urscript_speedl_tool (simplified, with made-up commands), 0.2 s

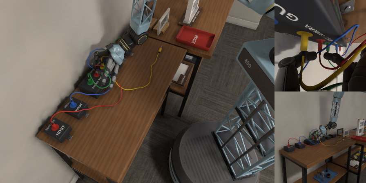R -213 759 692, -78 46 -42, 48 1 -88, 18, tips 0 -22 158, 30 125 157, 0 20 160, -30 124 158. Base. Camera 856, 0 81 59, 100 0 0

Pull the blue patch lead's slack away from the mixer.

speedl(in_tool([-0.005, -0.003, -0.005, 0.00, 0.00, 0.00]), a=5)
rq_move(239)
set_thumb([0.000, 0.007, 0.000])
set_index([0.000, 0.000, 0.000])
set_middle([0.000, -0.013, 0.000])
set_ring([0.000, 0.000, 0.000])
set_base([0.000, 0.000, 0.00])
